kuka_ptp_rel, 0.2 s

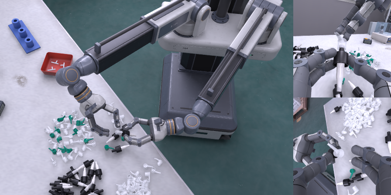R joints 38 99 272 47 -102 41, 679 -438 192, 36 62 -70, 45 -77 -46, 31, tips 0 -25 145, 12 24 147, -12 24 147. L joints -29 82 232 92 -47 -4, 673 -380 151, 23 -97 -7, -97 -24 4, 16, tips 0 16 144, 12 -17 146, -12 -17 146. Torso joints 398. Camera 1194 -309 1208, -55 -1 -84, -9 99 5

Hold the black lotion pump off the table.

R: PTP_REL {A1 -0.02, A2 1.51, A3 -9.0, A4 -3.59, A5 -0.77, A6 -7.58}
L: PTP_REL {A1 1.11, A2 -0.91, A3 16.0, A4 3.09, A5 -6.61, A6 -12.50}
L: GRIP(1.4)
